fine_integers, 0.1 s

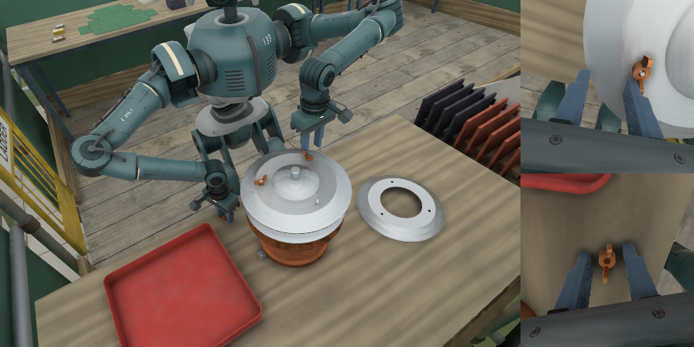R 297 -245 13, 0 0 -100, -94 -34 0, 32. L 413 1 275, 1 -1 -100, 6 -100 1, 36. Base. Camera 871 -412 829, -60 33 -73, 54 84 -7
29679,-24485,1343,-25745,17996,-86,3193,41313,85,27472,31307,992,145,3562,0,0,0

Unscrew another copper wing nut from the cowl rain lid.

29700,-24522,1314,-25749,17972,-72,3193,42332,-1940,27472,31292,954,73,3607,0,-4,-2
